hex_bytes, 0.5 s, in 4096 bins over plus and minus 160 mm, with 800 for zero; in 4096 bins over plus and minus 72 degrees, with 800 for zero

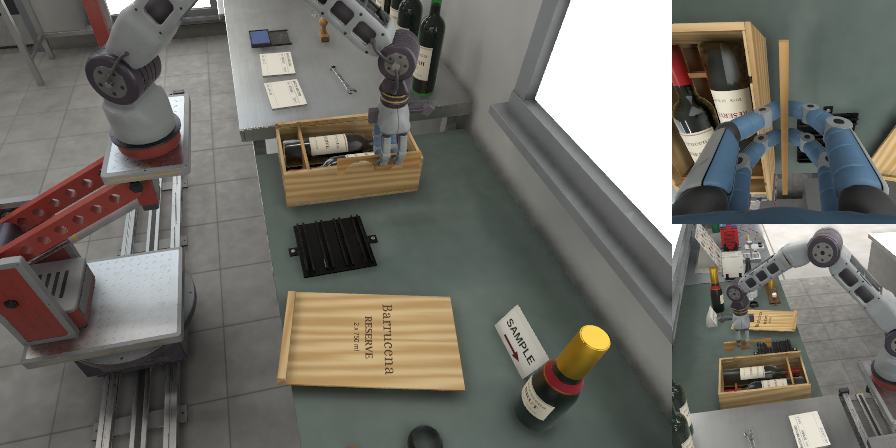R 125 678 854, 0 100 0, 19 0 -98, 1, tips 18 -8 145, 18 9 146, -18 8 146, -18 -8 146. Base. Camera 835, 0 73 68, 100 -1 0

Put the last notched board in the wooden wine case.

9AD45A73A80680B37BFFF800800800800800800800800800800800800800800800
